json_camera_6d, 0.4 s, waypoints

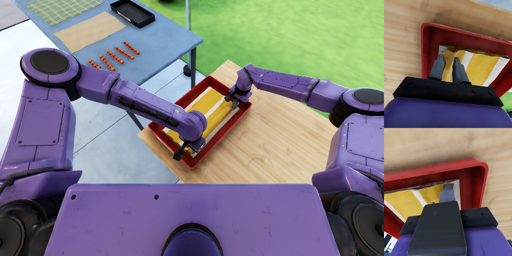R 227 -118 766, 0 44 90, 74 60 -30, 0. L 0 83 621, 0 44 90, -74 -60 30, 26. Base. Head 0 64. Camera 663, 0 -44 -90
{"right": {"position": [0.227, -0.118, 0.766], "rotation": [0.673, -0.666, 0.321, 0.739, 0.604, -0.298], "gripper": 0.000}, "left": {"position": [0.000, 0.083, 0.621], "rotation": [-0.674, 0.664, -0.324, -0.739, -0.605, 0.297], "gripper": 0.026}, "base": [0.000, 0.000, 0.000], "head": [-0.001, 1.120]}

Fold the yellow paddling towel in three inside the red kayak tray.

{"right": {"position": [0.228, -0.117, 0.769], "rotation": [0.673, -0.665, 0.322, 0.739, 0.602, -0.301], "gripper": 0.000}, "left": {"position": [0.001, 0.083, 0.622], "rotation": [-0.674, 0.663, -0.326, -0.739, -0.604, 0.297], "gripper": 0.018}, "base": [0.000, 0.000, 0.000], "head": [0.000, 1.118]}
